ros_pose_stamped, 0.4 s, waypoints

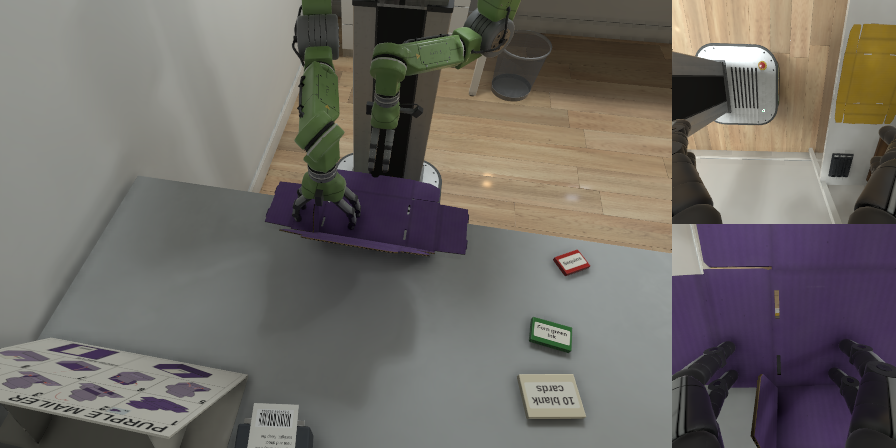R 538 -87 816, 0 0 -100, 0 100 0, 115, tips 19 -62 147, 18 69 146, -18 61 146, -18 -64 146. L 263 8 794, 0 0 -100, 100 0 0, 126, tips 18 100 127, 18 -100 130, -18 -103 129, -18 102 128. Base. Camera 1117 85 1643, -55 -14 -82, -20 98 -3
right_pose: {position: {x: 0.5382, y: -0.0873, z: 0.8160}, orientation: {x: -0.001, y: 1.000, z: 0.001, w: 0.000}}
right_gripper: {position: 0.1147}
right_thumb: {thumb_x: 0.0188, thumb_y: -0.0617, thumb_z: 0.1465}
right_index: {index_x: 0.0184, index_y: 0.0690, index_z: 0.1457}
right_middle: {middle_x: -0.0184, middle_y: 0.0609, middle_z: 0.1460}
right_ring: {ring_x: -0.0184, ring_y: -0.0640, ring_z: 0.1460}
left_pose: {position: {x: 0.2632, y: 0.0085, z: 0.7943}, orientation: {x: -0.706, y: -0.708, z: -0.001, w: 0.001}}
left_gripper: {position: 0.1261}
left_thumb: {thumb_x: 0.0183, thumb_y: 0.1002, thumb_z: 0.1273}
left_index: {index_x: 0.0184, index_y: -0.1001, index_z: 0.1301}
left_middle: {middle_x: -0.0184, middle_y: -0.1028, middle_z: 0.1288}
left_ring: {ring_x: -0.0184, ring_y: 0.1023, ring_z: 0.1285}
base: {forward: 0.0000, left: 0.0000, turn_left: 0.000}

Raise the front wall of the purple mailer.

right_pose: {position: {x: 0.5349, y: -0.0889, z: 0.8059}, orientation: {x: -0.001, y: 1.000, z: -0.006, w: -0.008}}
right_gripper: {position: 0.0985}
right_thumb: {thumb_x: 0.0184, thumb_y: -0.0540, thumb_z: 0.1473}
right_index: {index_x: 0.0184, index_y: 0.0562, index_z: 0.1488}
right_middle: {middle_x: -0.0184, middle_y: 0.0504, middle_z: 0.1480}
right_ring: {ring_x: -0.0184, ring_y: -0.0528, ring_z: 0.1483}
left_pose: {position: {x: 0.2797, y: 0.0096, z: 0.7761}, orientation: {x: -0.709, y: -0.705, z: -0.001, w: 0.001}}
left_thumb: {thumb_x: 0.0183, thumb_y: 0.1007, thumb_z: 0.1273}
left_index: {index_x: 0.0184, index_y: -0.1020, index_z: 0.1285}
left_ring: {ring_x: -0.0184, ring_y: 0.1023, ring_z: 0.1284}
